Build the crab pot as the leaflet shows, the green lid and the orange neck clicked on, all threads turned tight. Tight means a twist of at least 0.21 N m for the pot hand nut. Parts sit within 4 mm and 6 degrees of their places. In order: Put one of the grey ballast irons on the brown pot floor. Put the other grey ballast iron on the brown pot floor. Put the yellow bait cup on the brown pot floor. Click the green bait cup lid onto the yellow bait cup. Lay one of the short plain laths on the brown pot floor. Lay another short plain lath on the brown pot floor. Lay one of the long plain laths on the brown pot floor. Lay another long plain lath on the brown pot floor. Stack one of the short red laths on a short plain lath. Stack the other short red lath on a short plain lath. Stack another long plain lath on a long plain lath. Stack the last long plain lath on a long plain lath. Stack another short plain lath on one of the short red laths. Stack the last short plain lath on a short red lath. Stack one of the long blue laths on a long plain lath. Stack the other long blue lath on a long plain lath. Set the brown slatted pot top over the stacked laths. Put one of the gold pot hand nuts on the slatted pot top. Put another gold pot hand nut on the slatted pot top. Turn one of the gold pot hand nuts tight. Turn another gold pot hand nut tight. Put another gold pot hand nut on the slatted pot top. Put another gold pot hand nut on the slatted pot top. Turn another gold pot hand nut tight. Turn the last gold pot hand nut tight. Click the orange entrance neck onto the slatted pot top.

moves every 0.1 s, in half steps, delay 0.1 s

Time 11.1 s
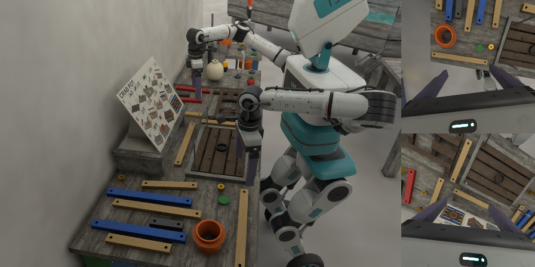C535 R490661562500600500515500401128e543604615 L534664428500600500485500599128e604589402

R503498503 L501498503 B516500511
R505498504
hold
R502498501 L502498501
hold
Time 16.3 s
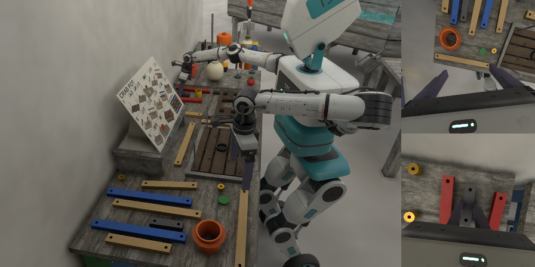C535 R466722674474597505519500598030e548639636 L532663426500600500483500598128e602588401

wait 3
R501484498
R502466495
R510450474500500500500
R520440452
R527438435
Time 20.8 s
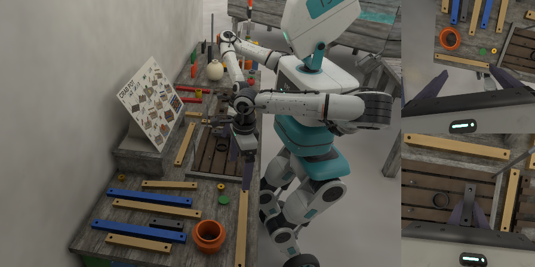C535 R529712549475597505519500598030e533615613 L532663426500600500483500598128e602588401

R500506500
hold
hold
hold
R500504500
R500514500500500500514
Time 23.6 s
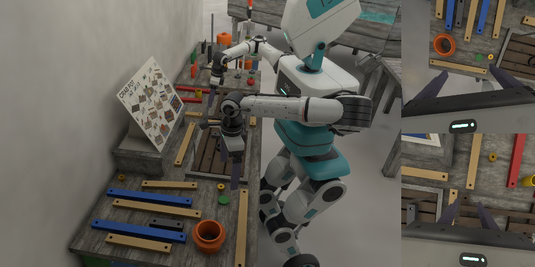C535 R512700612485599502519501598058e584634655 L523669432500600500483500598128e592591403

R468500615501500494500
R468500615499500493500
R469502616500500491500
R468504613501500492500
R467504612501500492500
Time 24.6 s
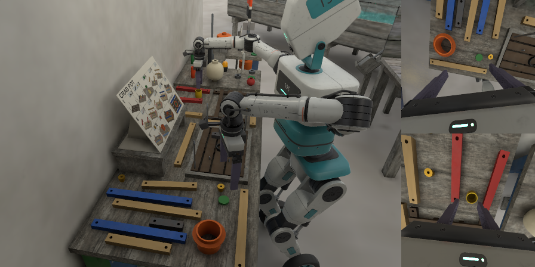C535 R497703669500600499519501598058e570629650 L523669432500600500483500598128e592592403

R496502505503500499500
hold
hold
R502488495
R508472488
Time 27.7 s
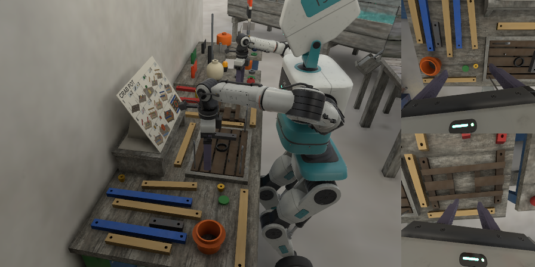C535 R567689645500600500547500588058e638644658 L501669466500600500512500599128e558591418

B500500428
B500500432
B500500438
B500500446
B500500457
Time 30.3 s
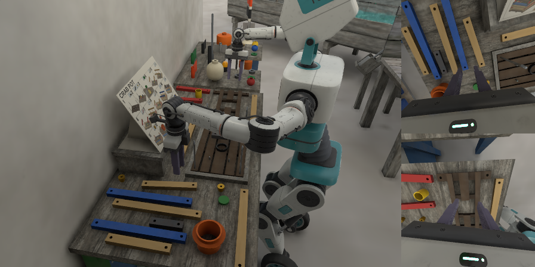C535 R541691663489598482583499444058e621619656 L478689445500600501525499597036e544620409

R371522518493580510500 L479562396497490501500
R372524521494580513500 L480564403498490499500
R374524522496578514500 L483562416498492499500
R383526521497568512500 L489552442497496501500
R399528520500556511500 L492536470
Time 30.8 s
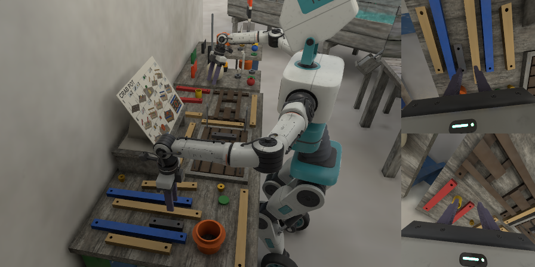C535 R506697668470595491525499403058e596625647 L474705421501600500518499598036e546628407

R430526514501538507500 L496518489
R460522510501518503500
R483512508501506503500
hold
hold
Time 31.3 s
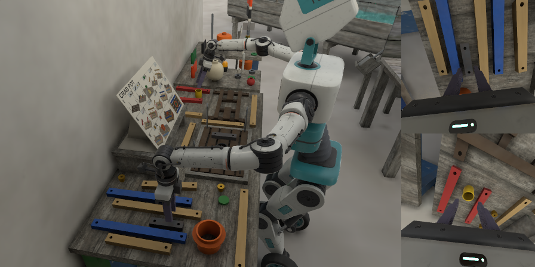C535 R496702670466594497507500400058e586630640 L473708420500600500518500598036e546628407

hold
L500514500500498500500
L500532500
L501552498
L501562498
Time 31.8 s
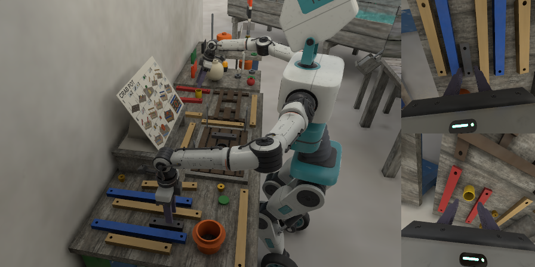C535 R496702670466594497507500400058e587630640 L473712420500600500517500599036e545627408

L501552498
L498534499
L498516499
hold
hold
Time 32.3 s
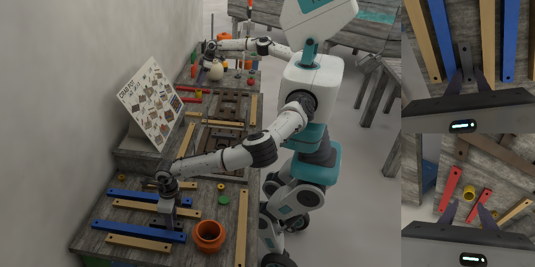C535 R496702670466594497507500400058e587630640 L473723420500600500517500599036e542626410

L499500502500500500479
hold
hold
hold
hold
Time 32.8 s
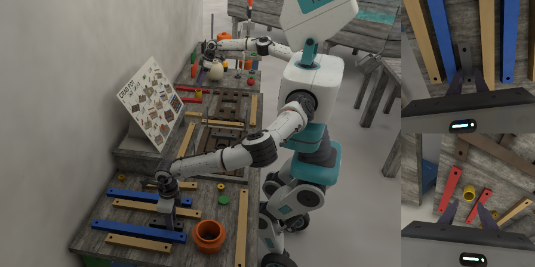C535 R496702670466594497507500400058e587630640 L473723420500600500517500599030e542626410

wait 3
L501484503
L505468509
L517448536e533530475
L535438562e545554470
L550446580
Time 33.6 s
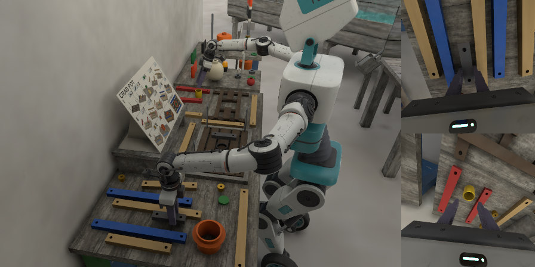C535 R496702670466594497507500400058e587630640 L478714427500600499517501599030e548632406

L563462588
L573476590
R500500500 L578482590
L580484589e512520497
L580484591e503498497
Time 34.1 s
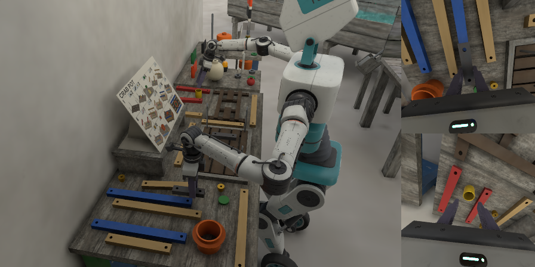C535 R496702670466594497507500400058e587630640 L497707451500600499517501599030e555645403

L579486593503502499500
L573486597503504499500
L567486599
L564486601e434362549
L558488605e425364578
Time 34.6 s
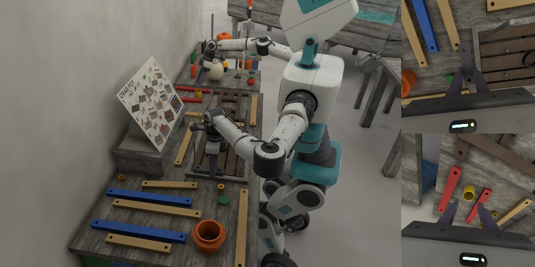C535 R496702670466594498507500400058e587630640 L518704480500600499519501598030e544623409

L551494611e422382605
L538504610e424416619
L530514599e435448615
L518522567503500499500e454480582
L509526533
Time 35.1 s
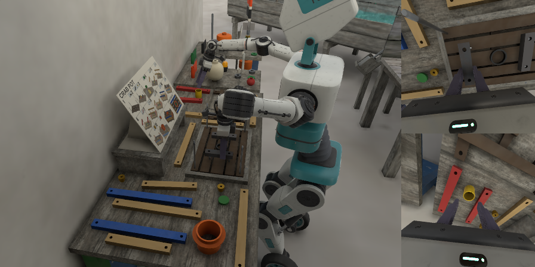C535 R496702670466594498507500400058e587630640 L525707502500600499519501598030e525602438

L501516512
hold
hold
hold
L502504501
L500512500501500503500
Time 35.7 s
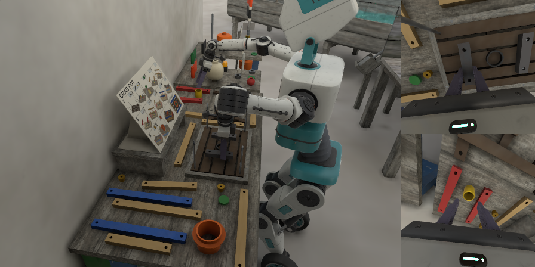C535 R496702670466594497507500400058e587630640 L526709504500600500519500598030e524603440

L500514500
L500512500
L500512500
L500510500
L500504500
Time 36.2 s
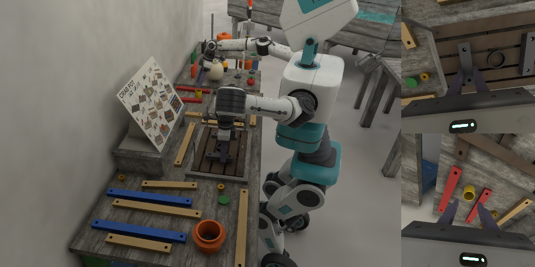C535 R496702670466594497507500400058e587630640 L526714504500600500519500598030e522605441

hold
hold
R500514500 L500504500
R500532500 L500512500
R497552501
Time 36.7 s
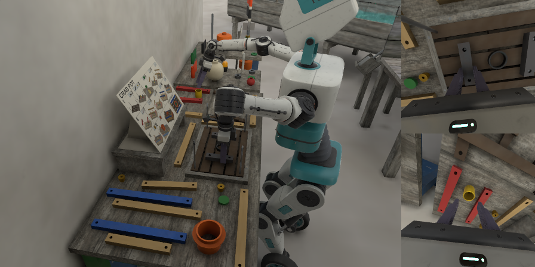C535 R496704670466594497507500400058e586632640 L526715504499600501519500598030e521605442

R499562502
R500554500
R500534500
R500516500
hold
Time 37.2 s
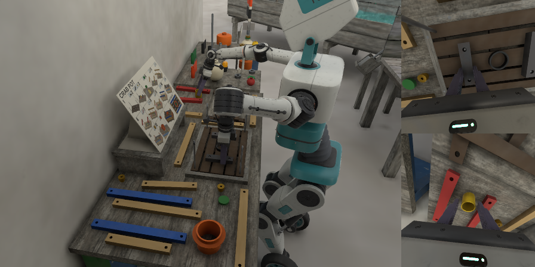C535 R496717670466594497507500400058e584639638 L526716504500600500519500598030e521605442

hold
R500500500500500500479 L499502502500500500514
hold
R500500500
hold
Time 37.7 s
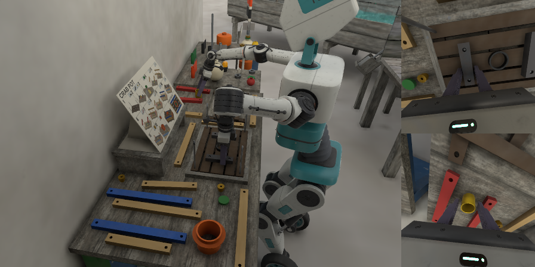C535 R496717670466594497507500400041e584639637 L526716504500600500519500598044e521605443

hold
hold
R500500500500500500494
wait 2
R500482500 L501484498
R502464496 L500466496
R511450472500490500500 L499444478500504500500
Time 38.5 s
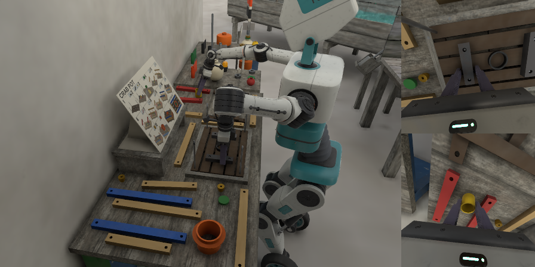C535 R496713670466594497507500400041e585636639 L525713504499600500519500598044e523604441

R521446439500476500500e548438539 L498430455500512500516
R531452408500458500500 L496438426500520500500
R537466389498446499500 L495456404498526499500
R534480397498446499500 L497478409498526499500
R528488414498452499500 L498494422498522499500
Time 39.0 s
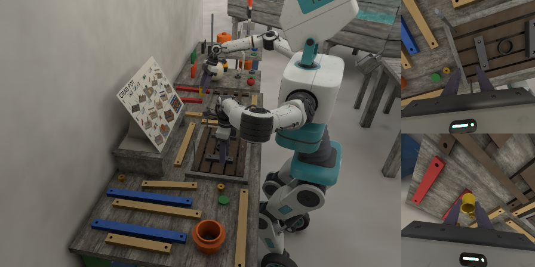C535 R503702647469594486544501410041e597624648 L524699484499600502536499593060e543617412

R524490423498458499500 L495500428498520499500
R525492415498456499500 L495506423497524501500e569672468
R530492406500452500500 L496514412496526500500e578624483
R532494400500448500500 L496520402494524499500e589578483
R534494390500446500500 L495526404496524500500e591542484
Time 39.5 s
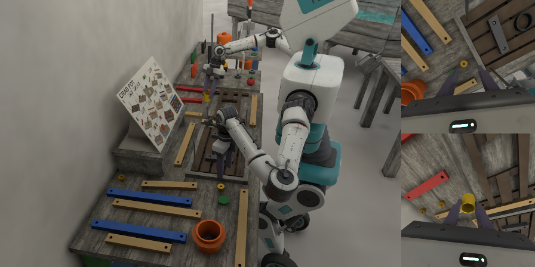C535 R512700619480594472582501442041e599622648 L523702460500600502558498581060e564656402

R535496380499446497500 L497532411496522500500e579512485
R534496377499450497500 L498530437496514500500e552504491
R533498379498458499500 L497524468
R530496380500468500500 L498514486
R527496378500480500500
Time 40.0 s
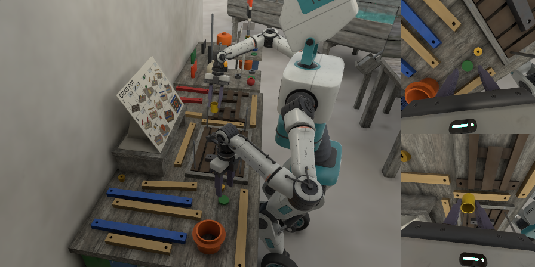C535 R520699589492594467597500477041e592620643 L523707449500600501565499576060e577659400

R523496377498490499500
R519496377
R514496377e456476447
R512496378
R510498377
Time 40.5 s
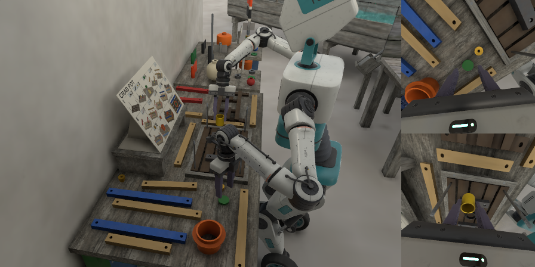C535 R525698554494594467598500481041e579615629 L523708448500600500565500576060e577659400

R504502379
R501510386
R498518403
R497526439
R496526474
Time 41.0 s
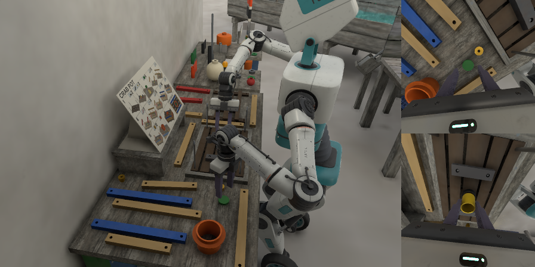C535 R525703526494594467598500481041e568615609 L523708448500600500565500576060e577659400

R499516493
hold
hold
hold
R499506502
R499514502
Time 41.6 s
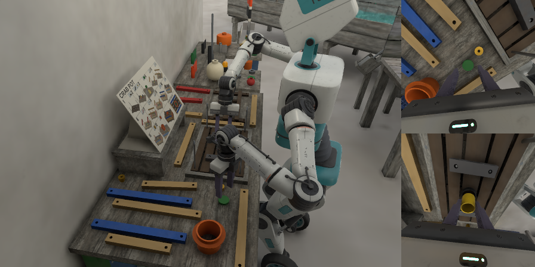C535 R525704526494594466598500481041e567616609 L523708449500600500565500576060e577659400

R499520502
R499520502
R500518500
R500516500
R500514500
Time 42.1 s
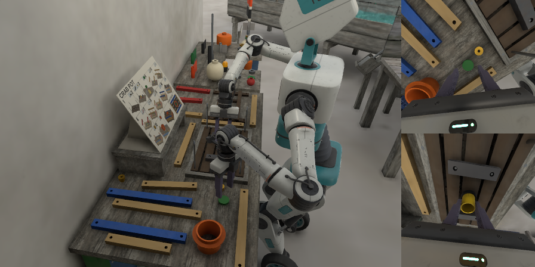C535 R525709526494594466598500481041e567619608 L523708449500600500565500576060e577659400

R500508500
hold
hold
L500514500
L500532500
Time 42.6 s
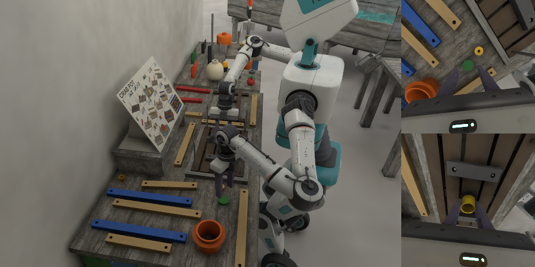C535 R525711526494594466598500481041e566619608 L523708449500600500565500576060e577659400

L500552500
L500562500
L500552500
L500534500
L500516500
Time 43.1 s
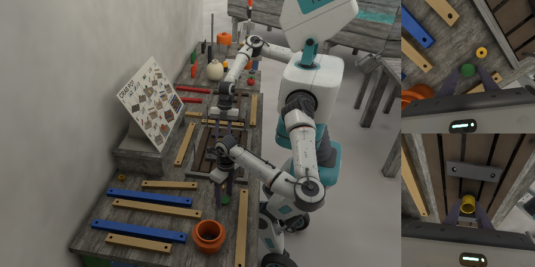C535 R525711526494594466598500481041e566619608 L523721448500600500565500576060e580660400

hold
hold
R500502500500500500517 L499500502500502500469
hold
hold
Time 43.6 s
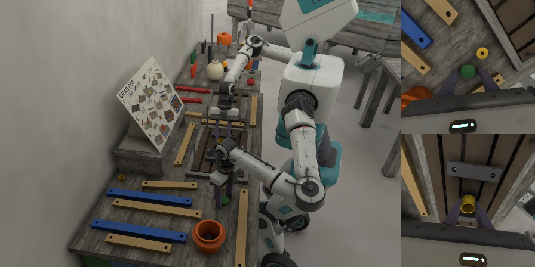C535 R525711526494594466598500481047e566620608 L523723449500600500566500575060e580660400

hold
hold
hold
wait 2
R500484500 L499482502
R501466503502498501500 L500464509e490490498
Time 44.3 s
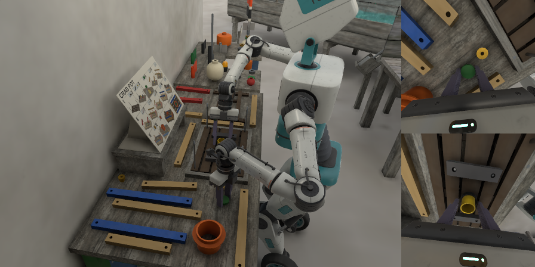C535 R525711526494594466598500481058e567619608 L523722449500600500566500575042e580660400

R503444517502488501500 L502446538e462478496
R506430536504476500480 L504434570500500500500e428462500
R507436567511454500500 L504436594e396432506
R510454590515434500500 L506448608
R512478595515430500500 L506460608
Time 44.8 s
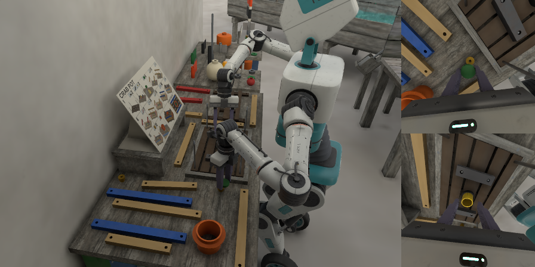C535 R527694540503596473599501515038e571614615 L523705469499600499566501575042e557643402

R510496590514432502500 L506470599
R508508589515432507500 L506476599
R507516596514430508500 L502480606
R507524600513428510500 L503482615
R504532603511424514500 L501486623
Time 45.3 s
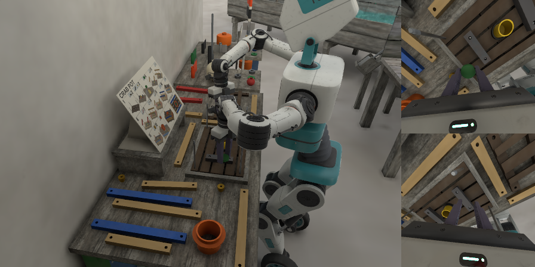C535 R529696563509599489573501568038e575616624 L524699494500600499566501575042e531606427

R504536598511424514500 L503492624
R503538585508434512500 L502500622e452478625
R502536564504450511500 L501508604e462502603
R500532539503468508500 L501514571e476510568
R501522518503484503500 L500514539
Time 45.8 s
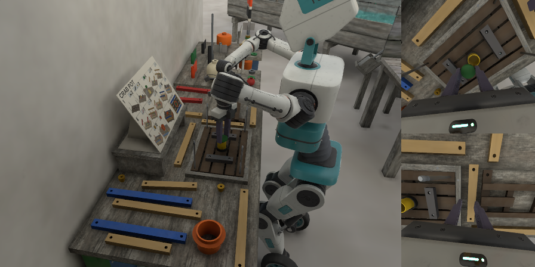C535 R530706586501600499523501597038e584620636 L525699524500600499566501575042e519599458

L499510517
R500502500500500500500
hold
hold
L498508499
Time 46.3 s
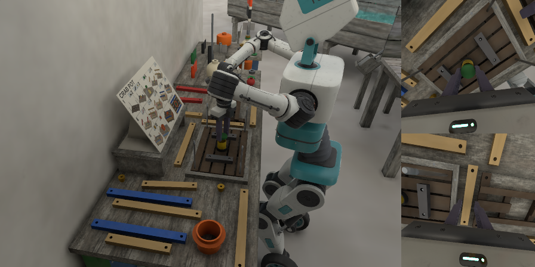C535 R530708587500600500519500598038e584621636 L525700527500600500566500575042e518600460

L498516499
L498518499500498500500
L500516500
L500514500
L500514500
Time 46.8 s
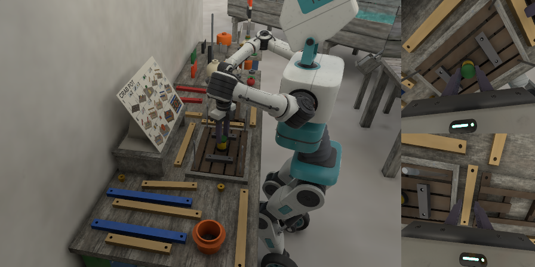C535 R530708587500600500519500598038e584621636 L525705527500600500565500576042e517602461

L500514500
L500514500
L500520500
L500524500
L500526500
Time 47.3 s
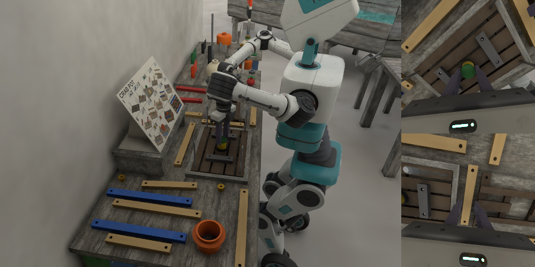C535 R530707587500600500519500598038e584621636 L525706527500600500565500576042e517602462

L500528500
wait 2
R497516501 L500516500
R497532501 L500504500
R497552501 L500502500
R499562502
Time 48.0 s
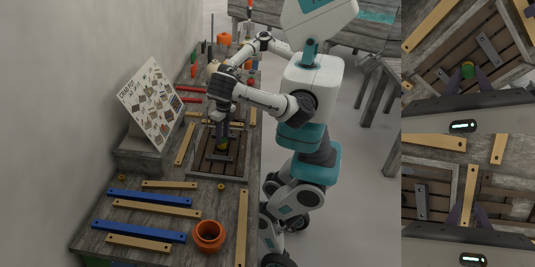C535 R530714587500600500519500598038e583625636 L525706527500600500565500576042e517602462

R500552500
R500534500
R500516500
hold
R500500500
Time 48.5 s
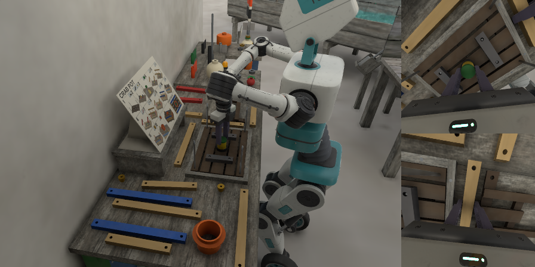C535 R530722587500600500519500598038e582629635 L525706527500600500565500576042e517602462

R500500500500500500479 L501502498500500500518
hold
hold
L500502500
hold
hold
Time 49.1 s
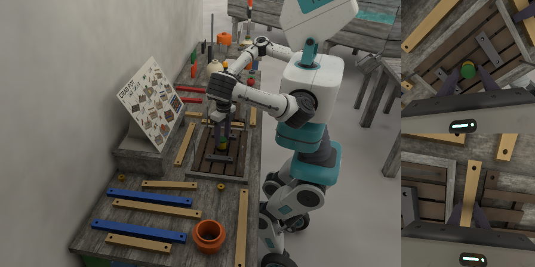C535 R530722587500600500519500598031e582629635 L525706527500600500565500576060e517602462

hold
R500482500 L500482500
R500458500 L498464495
R500424496 L485454469
R500396489e512442499 L469454438500500500478e524502414
R502380481e510434493 L455466409e531518393
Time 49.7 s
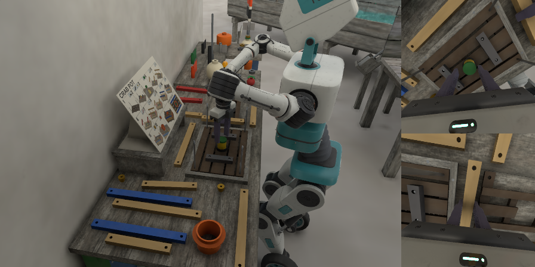C535 R530710587500600500519500598031e584621636 L523698523500600500565500576060e521600451

R503376473e507438485 L447480395e539530386
R507378461e501440478 L443490388e545540391
R508386449e496444470 L441496388e546548402
R509406432e487452457 L439500389e547552416
R510436425e480462452 L437502388e547556429
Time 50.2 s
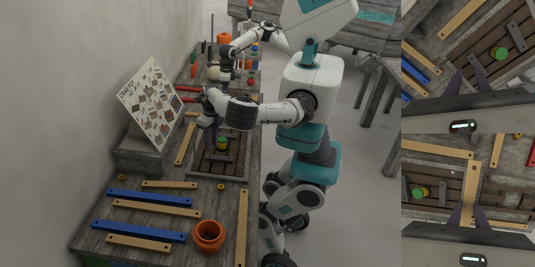C535 R532677576500600500519500598031e583605629 L508694494500600501565499576038e533612421

R507482446 L434504389
R503518475 L434504389
R501524494 L434506389
L433508391
L431510390498496504500
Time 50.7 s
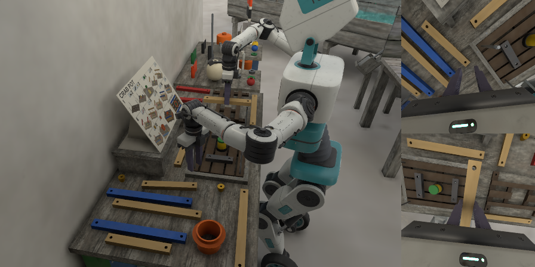C535 R533675566500600500519500598031e580603624 L490695464501600501565499576038e544625409

L429510391501492507500
L428510393502486510500
L426512392504482511500
L423514393505478513500
L423516395506472516500
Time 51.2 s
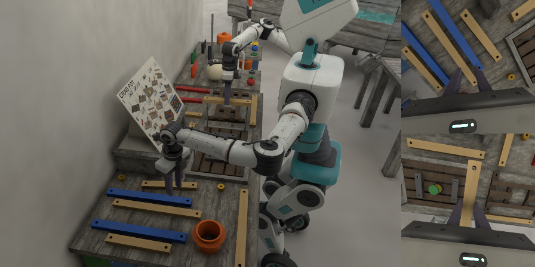C535 R533675566500600500519500598031e580603624 L469699432493600507554498584038e547630407

L420516396506468520500
L420518396507466523500
L422520401506466525500e482496511
L429522411503468523500
L447520437501474518500
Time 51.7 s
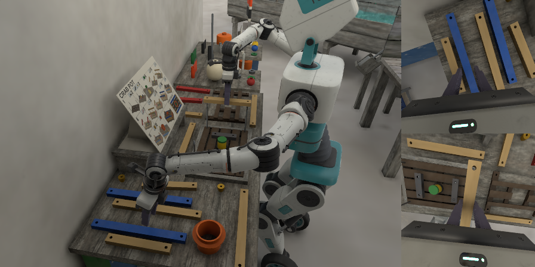C535 R533675566500600500519500598031e580604624 L451704407474596509530499596038e542628410

L466516463500484511500
L481510483499492506500
hold
hold
hold
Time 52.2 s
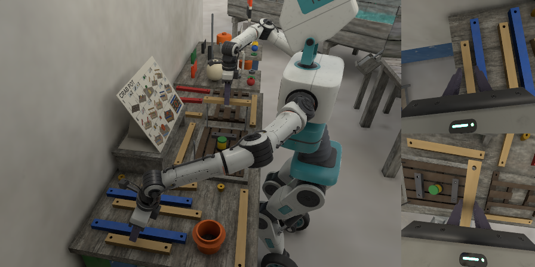C535 R533675566500600500519500598031e580604624 L445707401467594507520500598038e540628412

R500506500
R500512500
R500516500
R500516500
R502514501
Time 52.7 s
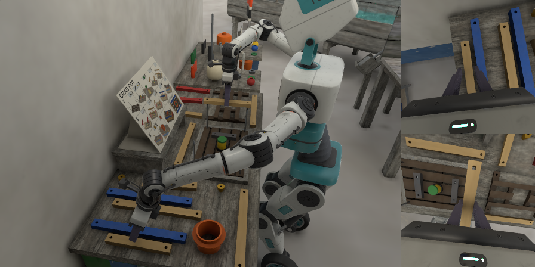C535 R533678566500600500519500598031e580605625 L445707400466594507520500598038e540628412

R502512501
hold
R498502499
hold
R500500500
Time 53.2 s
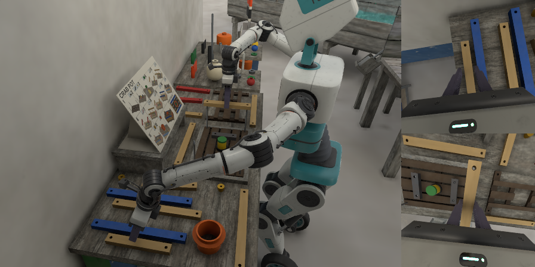C535 R533680566500600500519500598031e580606625 L445707400466594507520500598038e540628412

hold
R500506500
R500514500
R500520500
R500520500
R502512501
